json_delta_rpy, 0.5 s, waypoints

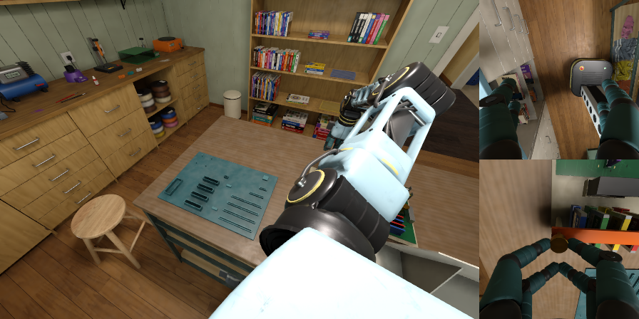R 119 -763 156, 7 2 -100, -22 98 0, 19, tips 19 -17 131, 19 18 131, -19 5 127, -19 -6 127. L 298 356 231, 0 0 -100, 0 -100 0, 112, tips 19 66 131, 19 -66 131, -19 -66 131, -19 66 131. Base. Head -55 44. Camera 97 -70 659, 41 -59 -70, -82 -57 0

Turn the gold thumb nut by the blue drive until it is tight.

{"right": {"position": {"x": -7.4, "y": -18.6, "z": 0.1}, "rotation": {"roll": -0.5, "pitch": -0.3, "yaw": -72.3}, "grip": 0.04, "thumb": {"thumb_x": -0.2, "thumb_y": 13.0, "thumb_z": -5.0}, "index": {"index_x": 0.0, "index_y": -20.6, "index_z": -8.8}, "middle": {"middle_x": 0.0, "middle_y": -7.0, "middle_z": -4.5}, "ring": {"ring_x": 0.0, "ring_y": 8.1, "ring_z": -3.7}}, "left": {"position": {"x": 0.5, "y": 0.3, "z": -0.3}, "rotation": {"roll": -0.1, "pitch": 0.0, "yaw": 0.0}}, "base": {"forward": 0.2, "left": 0.0, "turn_left": 0.0}}
